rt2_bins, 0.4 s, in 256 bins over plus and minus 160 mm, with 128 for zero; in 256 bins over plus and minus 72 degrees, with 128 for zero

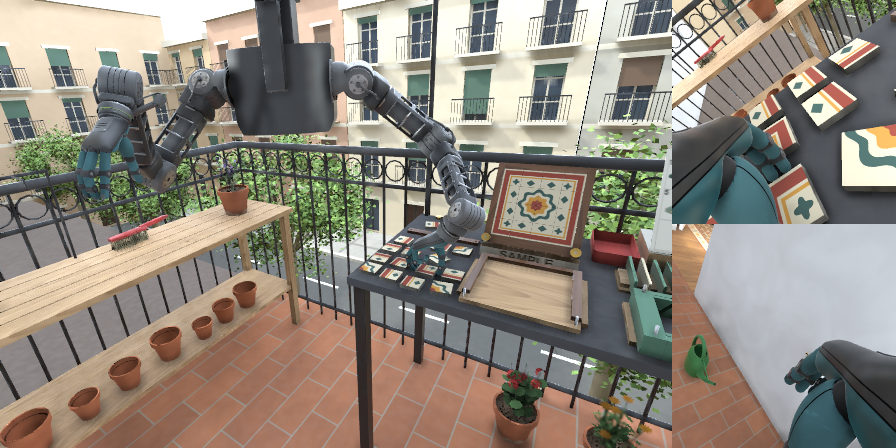R 557 -243 375, 0 0 -100, 100 0 0, 96, tips 15 -12 123, 21 106 124, 4 106 125, -13 107 122. L 277 444 14, 0 0 -100, 48 88 0, 62, tips 15 -9 124, 24 -86 125, 6 -86 125, -10 -40 66. Base. Camera 1209 273 533, -93 -10 -36, -8 99 -6

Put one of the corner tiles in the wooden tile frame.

0 128 128 128 128 128 128 0 128 128 128 128 128 128 128 128 128 128 128 128 128 128 130 128 129 128 101 128 124 128 128 130 128 128 129 128 128 128 128 128 128 128
